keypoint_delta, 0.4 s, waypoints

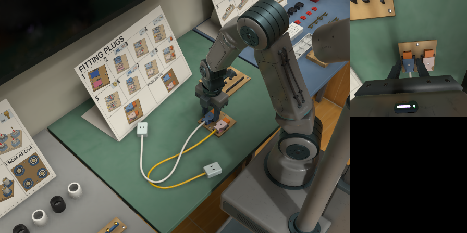R 98 1140 984, 0 100 0, 72 0 -70, 41. Base. Camera 1932, -2 76 65, 100 2 0

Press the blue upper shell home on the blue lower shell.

R497500498501499499501499499 B500500500
